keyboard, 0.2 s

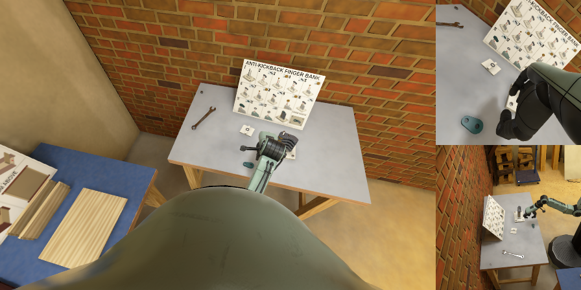R 200 769 452, -1 100 3, 29 -3 96, 21, tips 22 28 129, 22 84 131, 8 53 89, -13 49 79. Base. Camera 1709, 0 85 53, 100 0 0

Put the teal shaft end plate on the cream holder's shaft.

> a22 f32 s20 l1 x1
